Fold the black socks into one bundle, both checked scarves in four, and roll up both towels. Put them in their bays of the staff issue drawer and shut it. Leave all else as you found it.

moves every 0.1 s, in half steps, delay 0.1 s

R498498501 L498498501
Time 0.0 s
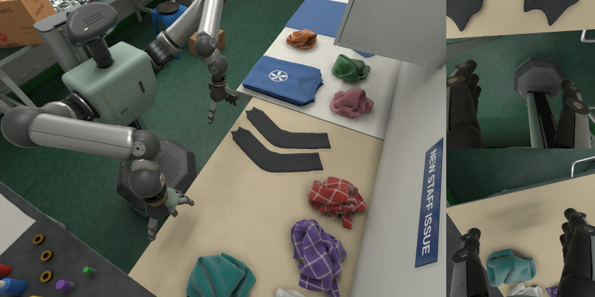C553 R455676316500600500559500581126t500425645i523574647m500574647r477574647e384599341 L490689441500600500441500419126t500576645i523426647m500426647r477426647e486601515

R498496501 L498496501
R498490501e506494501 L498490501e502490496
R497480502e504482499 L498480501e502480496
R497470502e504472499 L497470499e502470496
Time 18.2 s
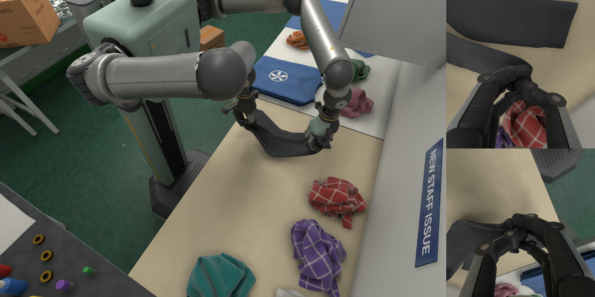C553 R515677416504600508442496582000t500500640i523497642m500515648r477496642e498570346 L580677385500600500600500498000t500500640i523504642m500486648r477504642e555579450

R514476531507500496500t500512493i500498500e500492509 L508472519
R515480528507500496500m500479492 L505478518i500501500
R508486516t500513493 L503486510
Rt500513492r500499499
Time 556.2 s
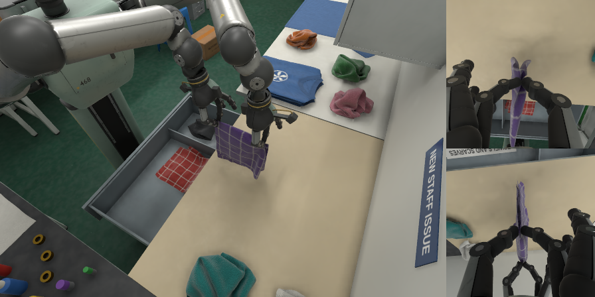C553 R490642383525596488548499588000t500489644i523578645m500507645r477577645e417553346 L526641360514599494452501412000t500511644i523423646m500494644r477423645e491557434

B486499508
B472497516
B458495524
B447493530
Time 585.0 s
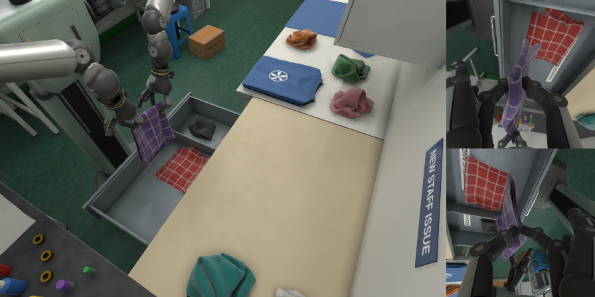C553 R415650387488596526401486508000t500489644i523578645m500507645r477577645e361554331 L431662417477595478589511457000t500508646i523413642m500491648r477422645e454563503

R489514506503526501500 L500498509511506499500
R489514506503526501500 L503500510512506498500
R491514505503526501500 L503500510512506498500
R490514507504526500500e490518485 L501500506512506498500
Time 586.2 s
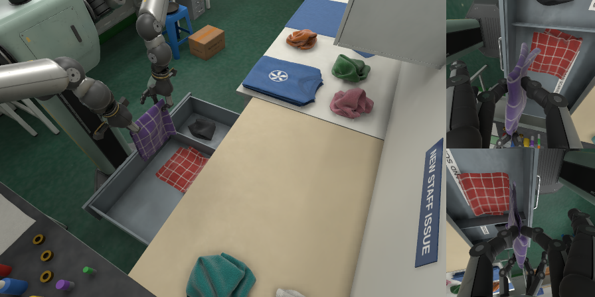C553 R412656389497595532411483542000t500489644i523578645m500507645r477577645e355563322 L433663420478598496586517451000t500508646i523413641m500491648r477422645e452559492

R499500503
hold
hold
hold
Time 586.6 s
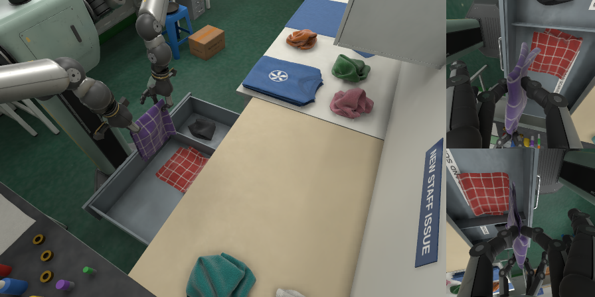C553 R412657389497595532411483542000t500489644i523578645m500507645r477577645e356563323 L433663420478598496586517451000t500508646i523413641m500491648r477422645e452559492

hold
hold
hold
hold
R496516502498500501500 L497516504
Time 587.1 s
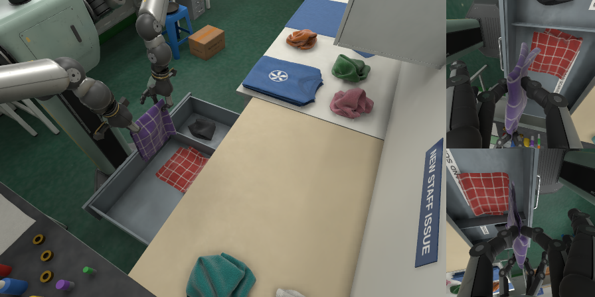C553 R412657389497595532411483542000t500489644i523578645m500507645r477577645e356563323 L433663420478598496586517451000t500508646i523413641m500491648r477422645e452559492

R495534503496500502500 L494532506502502499500
R496542505496498502500 L491538505504502498500
R494538506 L491536505504500498500
R492536506496498502500 L489534506504500498500e502512478
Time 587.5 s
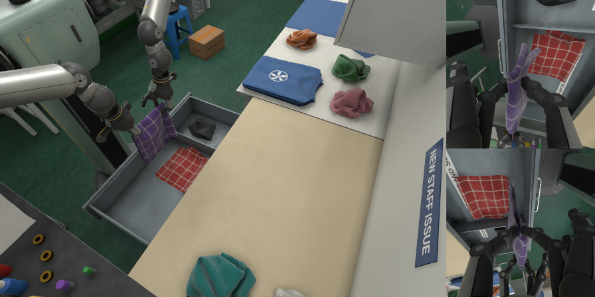C553 R412663389496595531411483542000t500489644i523578645m500507645r477577645e359565323 L432668421479598498585518451000t500508646i523413641m500491648r477422645e453562490

R490534507496498500500 L489530506503502496500
R490532507496498500500 L489528506503502496500
R489530506496498502500 L489528508504500498500
R489528506496498502500 L489526508504500498500
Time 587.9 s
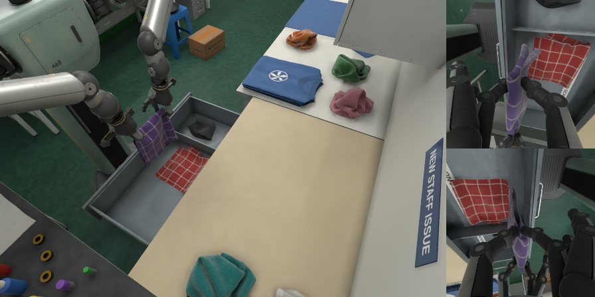C553 R410671391495596528410483541000t500489644i523578645m500507645r477577645e363569324 L430676422480598500585517451000t500508646i523413641m500491648r477422645e454564485

R489528508e516506509 L486524507
R487526509498500501500e514510506 L484522508502502499500
R484522508e510516502 L482520509
R479522511501498502500 L481518510501500502500
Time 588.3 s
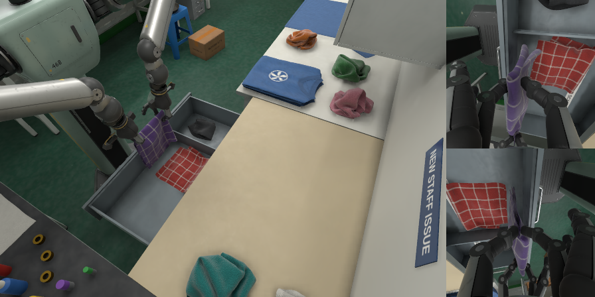C553 R408677392493596526410483540000t500489644i523578645m500507645r477577645e366571325 L427681424481598503585518451000t500508646i523413641m500491648r477422645e454568483

R477520512 L479518511
R479518511501500502500 L480516513501500502500
R479518511 L480516513501500502500
R482518509501500502500 L484516508501500502500
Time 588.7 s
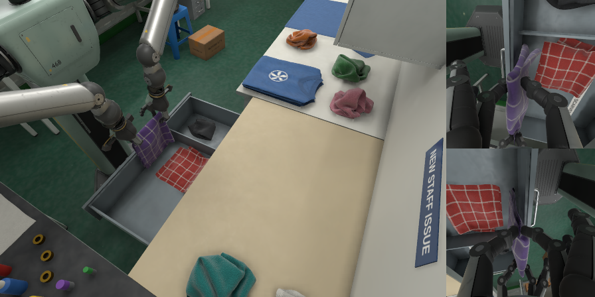C553 R403682394492596527410481540000t500489644i523578645m500507645r477577645e367575325 L423686426480598503585519451000t500508646i523413641m500491648r477422645e455571482

R488518507501500502500 L488516507501500502500
R493520504501500502500 L491516505501500502500
R496520502 L495516503
R496520502 L496516502
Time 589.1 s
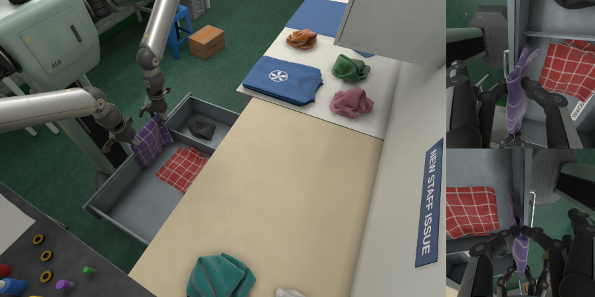C553 R401686395490596528410480539000t500489644i523578645m500507645r477577645e368578325 L421689427479598504585521451000t500508646i523413641m500491648r477422645e456574481

R496520502 L498516501
R496518502 L498514501
R498514501 L498512501
R502510499 L502508499
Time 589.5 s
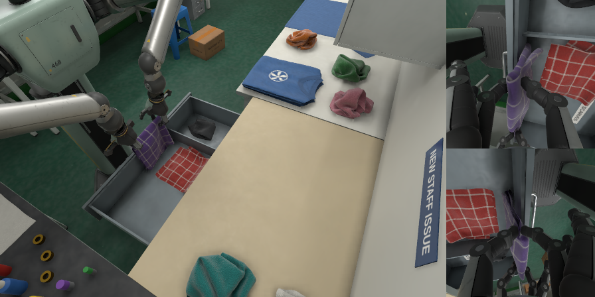C553 R400691396490596528410480539000t500489644i523578645m500507645r477577645e369581325 L420693427478598504585521451000t500508646i523413641m500491648r477422645e456576480

R507508496 L508506498
R514508493 L513504495
R519506490 L519502490
R525506487e513496511 L525504487
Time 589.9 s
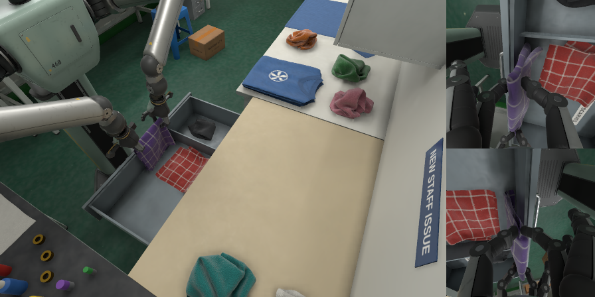C553 R402693395490596528410480539000t500489644i523578645m500507645r477577645e370583325 L422695426478598504585521451000t500508646i523413641m500491648r477422645e456578479

R525506487e510498511 L527504486e502512495
R528506485 L527504486e504522500
R528508485 L527504488e503520501
R528508485 L528506485
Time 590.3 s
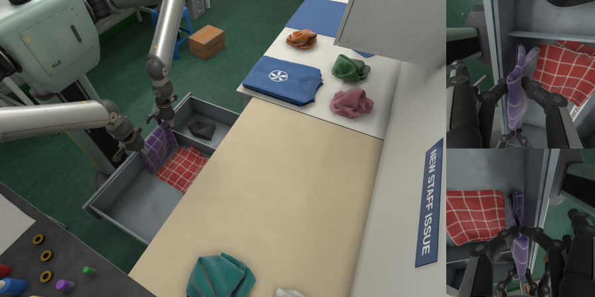C553 R408695391490596528410480539000t500489644i523578645m500507645r477577645e371583327 L428696423478598504585521451000t500508646i523413641m500491648r477422645e457580479

R528512485498500501500 L528510485
R530512484 L530510484
R532516483 L532512483
R532516483 L534512482
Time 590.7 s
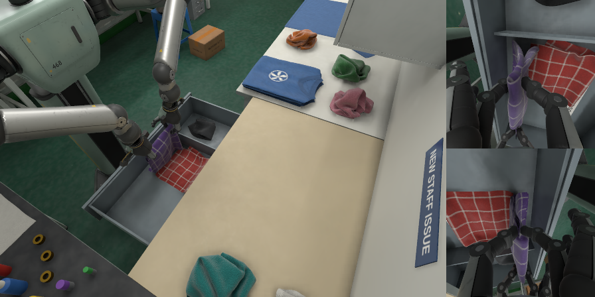C553 R415697388490596527410479539000t500489644i523578645m500507645r477577645e374584328 L435698420478598504585521451000t500508646i523413641m500491648r477422645e457582477

R532518483 L534514482
R530518484 L530516484
R528518485 L530516484
R526518484 L527516486499500498500e501528488
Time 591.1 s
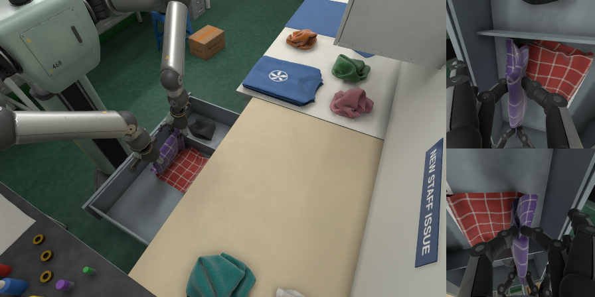C553 R422702384490596527410479539000t500489644i523578645m500507645r477577645e377587331 L442702415478598504585521451000t500508646i523413641m500491648r477422645e456585473

R524518485 L523516488e498532488
R523520488499500498500 L524518490499500498500
R521520489498502496500 L523520488
R521518489e507530505 L523518488498500496500
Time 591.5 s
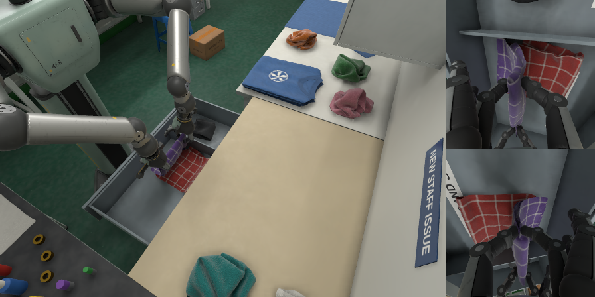C553 R428706381490596527410480539000t500489644i523578645m500507645r477577645e380591333 L448706412479598504585520451000t500508646i523413641m500491648r477422645e456590470

R519520488e508532507 L521520489
R519520488499500498500 L519520490
R519520490 L519520492499500498500e497528486
R518516491499500498500 L519518492498500496500e495528491
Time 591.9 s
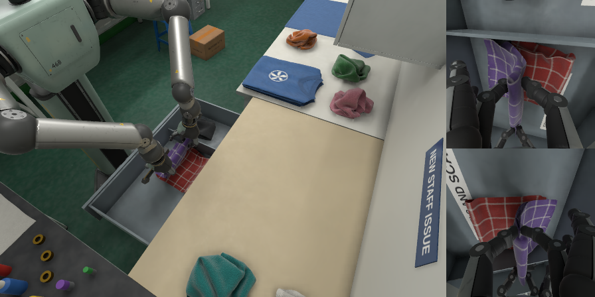C553 R433711378492596527410482540000t500489644i523578645m500507645r477577645e382596335 L453711409480598504585519451000t500508646i523413641m500491648r477422645e454594467

R514518493 L517518493e494528489
R514518493498500496500 L514518493e492528489
R513518491498502496500 L513516491499500498500e492522484
R513516491 L514516493498500496500
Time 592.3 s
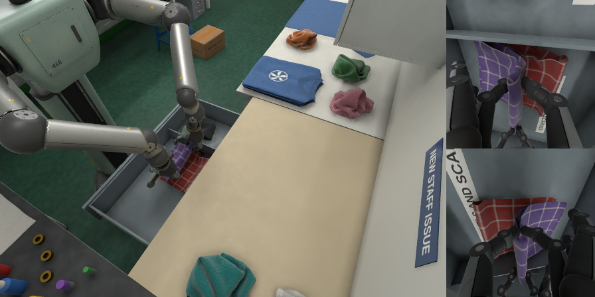C553 R437715376493596526410483540000t500489644i523578645m500507645r477577645e384599337 L457715407482598503585517450000t500508646i523413641m500491648r477422645e454600465

R512516493499500498500 L512516493
R512514496498500496500 L511514494498500496500
R511514494 L511514494
R510514493 L512514496
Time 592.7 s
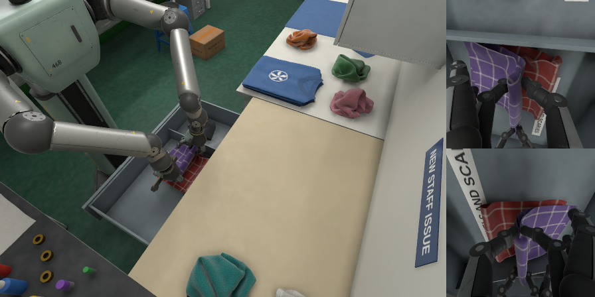C553 R441719374495597526410485541000t500489644i523578645m500507645r477577645e385602339 L460719405483599502585515450000t500508646i523413641m500491648r477422645e452602463

R507514496497500499500 L510512497499498498500
R504508498e502518508 L504508498
Re499514503
hold
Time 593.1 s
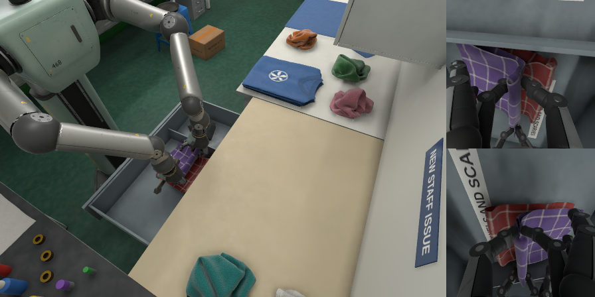C553 R443722373496597524410486541000t500489644i523578645m500507645r477577645e386605341 L463722404484599501586514451000t500508646i523413641m500491648r477422645e451605461

hold
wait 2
L499498503
hold
L499498503
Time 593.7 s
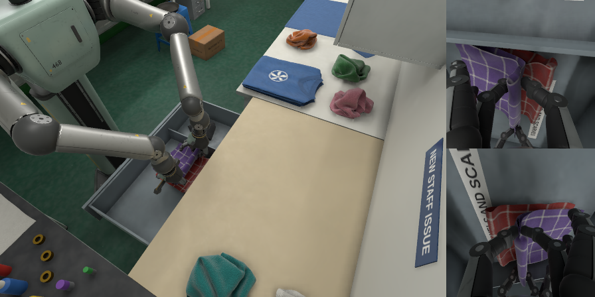C553 R443722373496597524410486541000t500489644i523578645m500507645r477577645e386605340 L463722404484599501586514451000t500508646i523413641m500491648r477422645e451605461

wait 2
R502504499 L499502503
R505508497 L499506503
R505512497499502498500 L500508500
R505512497 L502508499501502502500
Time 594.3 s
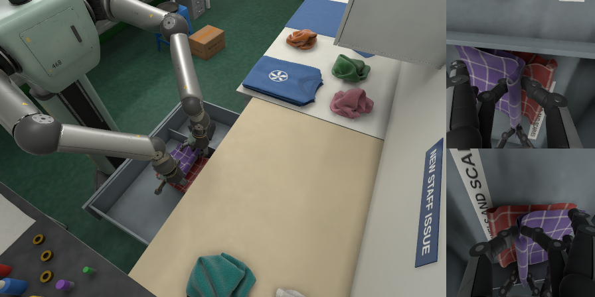C553 R443723373496597524410486541000t500489644i523578645m500507645r477577645e386606341 L463723405484599501586514451000t500508646i523413641m500491648r477422645e451606461

R505512497 L500508500
R505510497499500498500 L500508500
R507510496 L500508500e493522495
R505510497 L500508500
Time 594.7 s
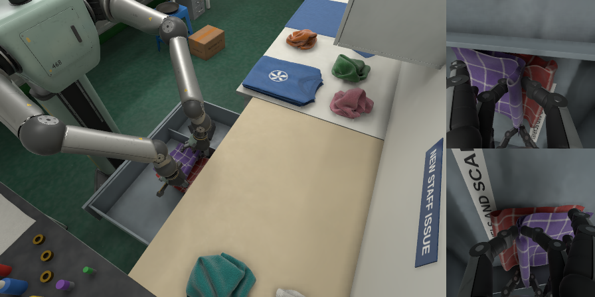C553 R445726372497597524410487542000t500489644i523578645m500507645r477577645e387608343 L463725404484599502585515450000t500508646i523413641m500491648r477422645e450608459

R504506498
L498500501
hold
hold
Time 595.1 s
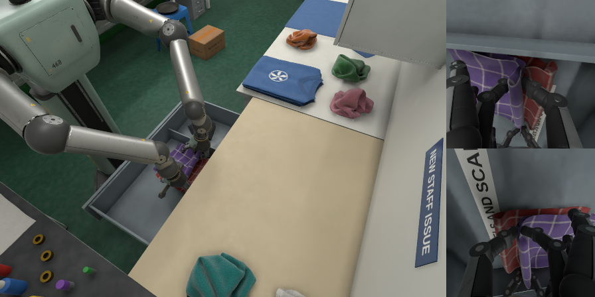C553 R446728371498597524410488542000t500489644i523578645m500507645r477577645e388610344 L464726404484599502585515450000t500508646i523413641m500491648r477422645e450610459

Rt500508497i500501500m500488495r500501500 Lt500475485i500497498m500538475
R498496501t500505498i500508496m500493497r500508496 L500498500t500482491i500493495m500528484r500492496
R500496500t500497500i500517491m500503500r500515492 L502496499t500496497i500492494m500510495r500486492
R500496500t500497501i500518489m500506502r500519489 L502496499t500500499i500487490m500503498r500477485
R500496500t500493501i500516488m500510502r500516489 L503496501t500503499m500498498r500482487
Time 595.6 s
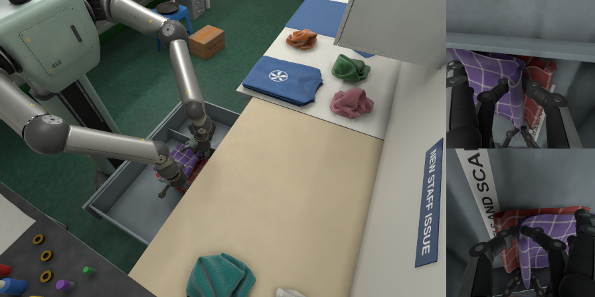C553 R447727371498597524410488542002t500488644i523590639m500508645r477587640e388610344 L464726404484599502585515450000t500509646i523410639m500491648r477413640e449610459

R500494500t500496501i500509492m500506502r500512491 L503496501t500501499m500501498
Rt500494501i500508493m500506501r500505495 L503496501t500504499m500497499
R498496501t500498500m500501500 L502496499t500502500i500497497m500498500
R500496500t500495500i500504496m500504500 L502496499t500505500m500495500r500498498
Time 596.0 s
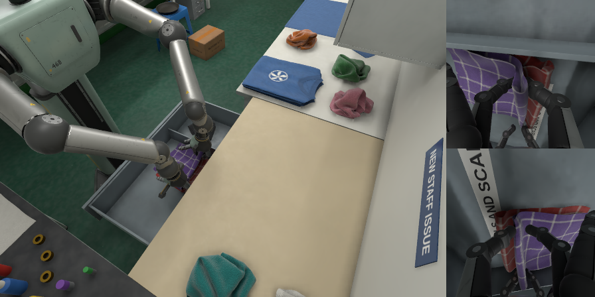C553 R447727371498597524410488542015t500483645i523599632m500516647r477601631e388609344 L465726404484599502585515450004t500512645i523399631m500490646r477401633e449610458

R500494500t500499500i500502498m500501500 L502496499t500502500i500498498m500498500
Rt500496500i500502498m500504500r500501499 Lt500505500i500496497m500495500
R500496500t500499500i500503498m500501500 L501496502t500502500m500498500r500497498
R500496500t500496500i500504496m500504500 L503496501t500505500i500498498m500495500r500495496
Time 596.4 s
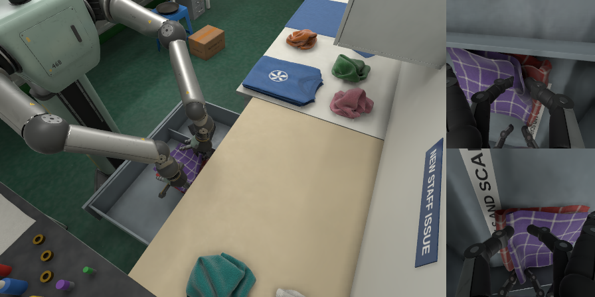C553 R447726371498597524410488542021t500480645i523600631m500518647r477602629e388609344 L466725403484599502585515450012t500515645i523399630m500486646r477402634e449610458

R500496500t500499500i500502498m500501500 L502496499t500502500m500498500r500496496
R500496500t500496500m500504500 L500498500t500505500m500495500r500497497
R500494500t500493500m500507500 L502496499t500507500m500493500
R498496501t500490500m500510500 Lt500510500m500490500r500497498
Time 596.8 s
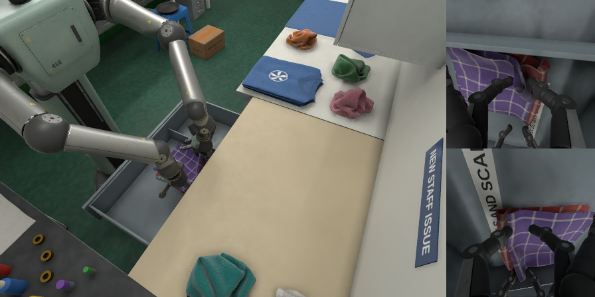C553 R447726370498597524410488542026t500477645i523603629m500521647r477602629e388609344 L466725403484599502585515450020t500519645i523397629m500482646r477401632e449610457

Rt500488500m500511500 Lt500512500m500489500
Rt500488500m500512500 Lt500513500m500488500r500497497
Rt500490500 Lt500513500m500488500
hold
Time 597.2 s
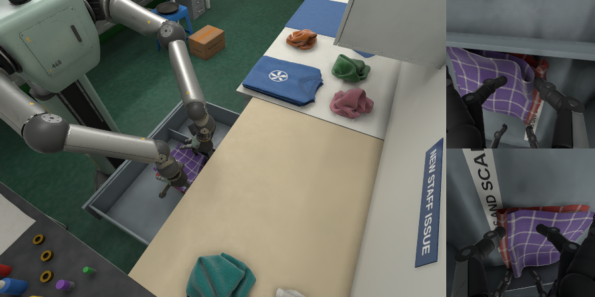C553 R447725370498597524410488542051t500465645i523603629m500534647r477602629e388609344 L467725402484599502585515450045t500532645i523397629m500469646r477398630e448610457

Lt500506500
hold
hold
R498494501496500493500 L497494504496500493500
R496490502493500488500 L496490505492500484500
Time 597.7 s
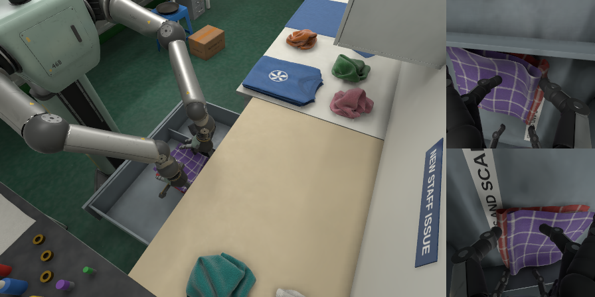C553 R447726370498597524410488542059t500461645i523603629m500537647r477602629e388609344 L467725402484599502585515450058t500539645i523397629m500463646r477397629e448610457

R496488502493500486500 L496486505489500479500
R497488504493500486500 L495484503487500480500
R496488502493500486500 L495486503488500481500
R496488502492500484500 L496486502489500479500
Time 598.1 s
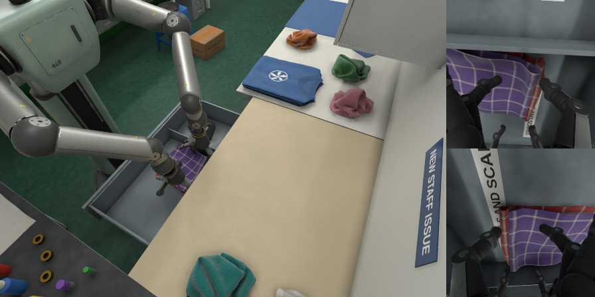C553 R447724371507598519409499542059t500460645i523603629m500537647r477602629e384606339 L466722403497600494586500450059t500539645i523397629m500463646r477397629e453606466

R496486502492500484500 L496486502489500479500
R496486502493500488500 L495486503490500481500
R496486505496500493500 L494486506494500489500
R493484504498500496500 L493486504
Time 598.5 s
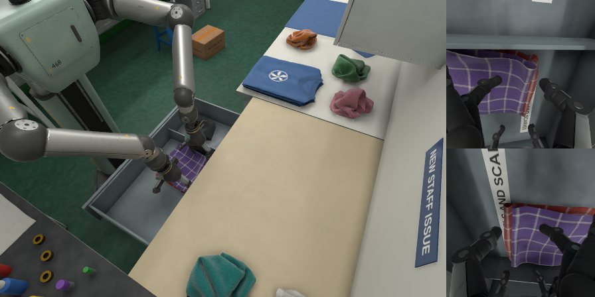C553 R447721371518598513410511542059t500460645i523603629m500537647r477602629e381603335 L466720403512598486585483451059t500539645i523397629m500463646r477397629e456603473

R491484505 L491484505
R489486506 L488484507500500500500
R486486507e491502491 L486486507
R482484509e486508487 L482486509
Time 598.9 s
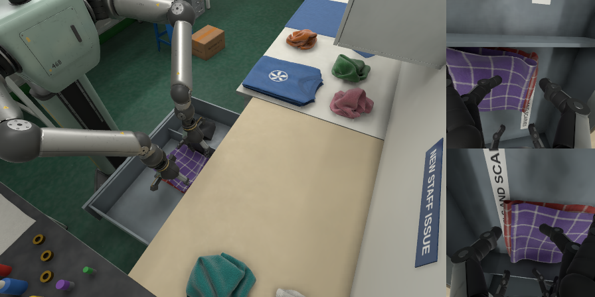C553 R445719372519597512410512542059t500460645i523603629m500537647r477602629e380601333 L464717404513598485585481451059t500539645i523397629m500463646r477397629e457601475

R478488509 L479486511
R477488512 L477486512
R476486515 L475488513
R476486515 L475488513
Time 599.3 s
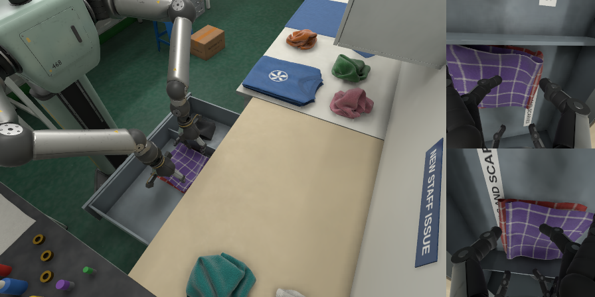C553 R441716374519597513410512542059t500460645i523603629m500537647r477602629e376601330 L460714406513598485585481451059t500539645i523397629m500463646r477397629e457599477

R477484512 L475484513
R477478512 L478480514
R480468513 L477470512
R480456513 L477458512
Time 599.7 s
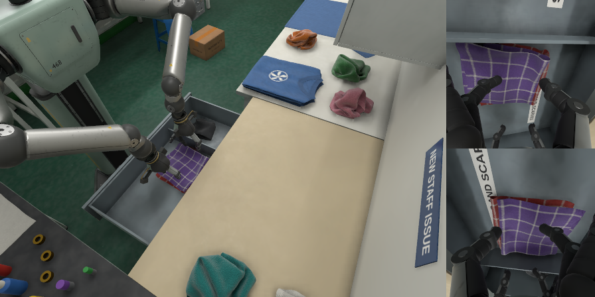C553 R436713376519597513410512542059t500460645i523603629m500537647r477602629e374599328 L455711409513598485585481451059t500539645i523397629m500463646r477397629e458597479

R479444511500498500500 L477446512
R481436510 L479436511e500454513
R485434510 L482434509
R486440507500502500500e491462496 L490438507
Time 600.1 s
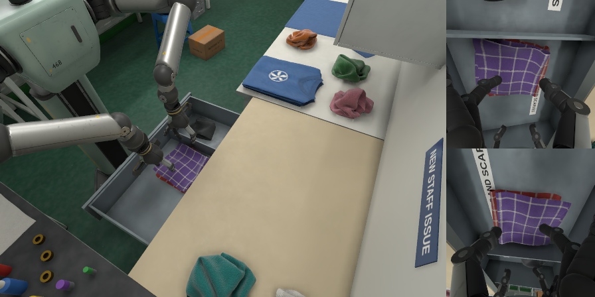C553 R432701379519597513410512541059t500460645i523603629m500537647r477602629e371593325 L451700411513598485585481451059t500539645i523397629m500463646r477397629e459589482

R489448506500512500500e491464496 L497444506499502498500
R490454503501522502500 L503450510500504496500
R488460499501526502500 L507454517500506496500
R487460498501526502500 L512452523501506497500
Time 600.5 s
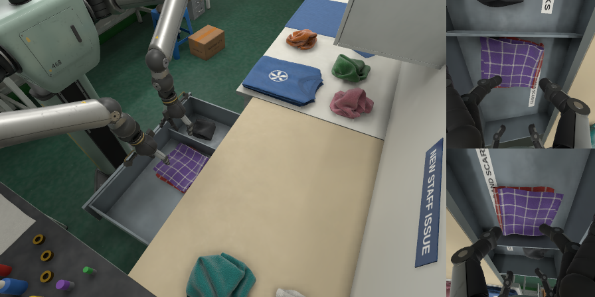C553 R430690379520597511414512549059t500460645i523603629m500537647r477602629e369585324 L450688413515598485584480450059t500539645i523397629m500463646r477397629e458581486

R486460494501526502500 L516454530501506497500
R485464492501526502500 L521458536502506495500
R485466488501526502500 L527458542502506495500
R485470485501526502500 L531460545501506497500
